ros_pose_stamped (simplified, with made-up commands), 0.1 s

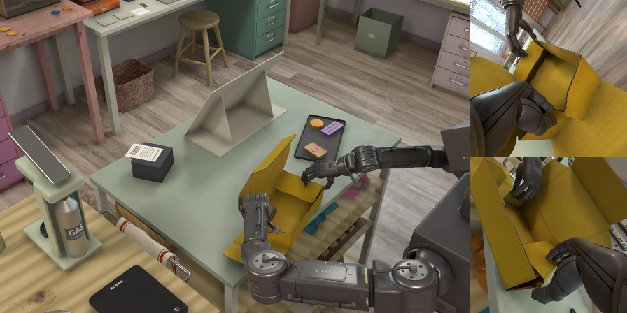R 556 -176 874, 34 -4 -94, 76 60 25, 58, tips 13 6 105, 18 73 105, 2 80 105, -11 73 102, -23 68 92. L 580 65 844, 22 5 -97, -14 99 2, 0, tips 11 -32 103, 18 -41 105, 4 -41 105, -10 -40 102, -23 -42 91. Base. Camera -111 968 2027, 52 -58 -62, -74 -68 1
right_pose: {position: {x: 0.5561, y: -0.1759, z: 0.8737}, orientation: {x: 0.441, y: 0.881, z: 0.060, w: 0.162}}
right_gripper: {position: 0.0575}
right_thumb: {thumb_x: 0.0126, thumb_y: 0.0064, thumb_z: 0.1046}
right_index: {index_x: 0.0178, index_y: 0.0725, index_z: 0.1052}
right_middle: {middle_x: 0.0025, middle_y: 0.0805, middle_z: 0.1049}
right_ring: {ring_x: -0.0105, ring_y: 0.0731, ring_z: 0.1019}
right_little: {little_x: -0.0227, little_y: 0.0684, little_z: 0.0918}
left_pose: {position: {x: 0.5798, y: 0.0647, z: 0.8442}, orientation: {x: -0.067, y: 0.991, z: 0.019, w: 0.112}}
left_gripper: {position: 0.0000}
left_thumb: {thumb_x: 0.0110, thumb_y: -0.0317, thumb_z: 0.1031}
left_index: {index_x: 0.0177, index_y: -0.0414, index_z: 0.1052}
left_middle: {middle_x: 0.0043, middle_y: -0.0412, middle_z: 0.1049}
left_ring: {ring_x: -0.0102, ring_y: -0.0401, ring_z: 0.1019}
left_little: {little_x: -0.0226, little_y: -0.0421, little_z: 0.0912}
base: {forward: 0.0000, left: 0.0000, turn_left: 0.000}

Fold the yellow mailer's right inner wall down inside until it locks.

right_pose: {position: {x: 0.5620, y: -0.1776, z: 0.8689}, orientation: {x: 0.408, y: 0.897, z: 0.078, w: 0.154}}
right_gripper: {position: 0.0368}
right_thumb: {thumb_x: 0.0126, thumb_y: 0.0174, thumb_z: 0.1046}
right_index: {index_x: 0.0178, index_y: 0.0605, index_z: 0.1052}
right_middle: {middle_x: 0.0035, middle_y: 0.0675, middle_z: 0.1049}
right_ring: {ring_x: -0.0105, ring_y: 0.0611, ring_z: 0.1019}
right_little: {little_x: -0.0227, little_y: 0.0644, little_z: 0.0918}
left_pose: {position: {x: 0.5805, y: 0.0664, z: 0.8347}, orientation: {x: -0.067, y: 0.992, z: 0.022, w: 0.107}}
left_thumb: {thumb_x: 0.0164, thumb_y: -0.0611, thumb_z: 0.0873}
left_index: {index_x: 0.0157, index_y: -0.0229, index_z: 0.0951}
left_middle: {middle_x: 0.0037, middle_y: -0.0325, middle_z: 0.0996}
left_ring: {ring_x: -0.0101, ring_y: -0.0372, ring_z: 0.1002}
left_little: {little_x: -0.0225, little_y: -0.0423, little_z: 0.0912}
